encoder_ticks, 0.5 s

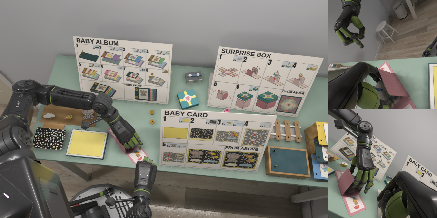R joints 49 37 -87 124 2 -36 60, 365 64 113, 23 45 -86, 52 69 50, 0, tips 21 44 80, 18 45 123, 6 44 75, -10 40 66, -22 38 59. L joints 11 59 -31 118 79 -59 -51, 350 210 43, 11 0 -99, -15 99 -2, 45, tips 18 -16 125, 22 -75 126, 4 -76 126, -13 -115 119, -30 -107 101. Torso joints 455. Base. Camera 328 -180 1147, 20 37 -91, 88 -47 0
2610,2473,1056,3461,2068,1640,2726,0,21,44,80,18,45,123,6,44,75,-10,40,66,-22,38,59,2171,2724,1699,3390,2951,1380,1465,45,18,-16,125,22,-75,126,4,-76,126,-13,-115,119,-30,-107,101,455,0,0,2048

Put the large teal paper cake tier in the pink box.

2610,2473,1056,3461,2068,1640,2726,0,22,44,80,17,47,124,6,44,76,-10,40,67,-22,38,59,2156,2706,1683,3363,2933,1402,1441,30,18,-27,124,21,-67,125,4,-73,125,-13,-115,119,-31,-107,100,455,0,0,2048
